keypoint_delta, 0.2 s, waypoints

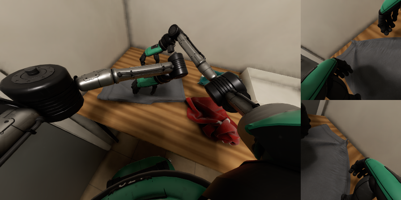R 7 389 523, -8 100 1, -99 -8 11, 57, tips 15 11 124, 21 83 125, 4 83 125, -13 83 122, -28 86 109. L -13 386 326, -7 100 2, 94 8 -34, 57, tips 15 -11 124, 21 -83 126, 4 -83 125, -13 -83 122, -28 -86 109. Base. Head -17 46. Camera 458, 3 82 57, 100 -3 0

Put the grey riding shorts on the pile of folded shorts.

R499511499505500500496500500t500500500i500499500m500500500r500499500l500499500 L499510500505500497497500501t500500500i500500500m500501500r500501500l500501500 B500500500 E501500
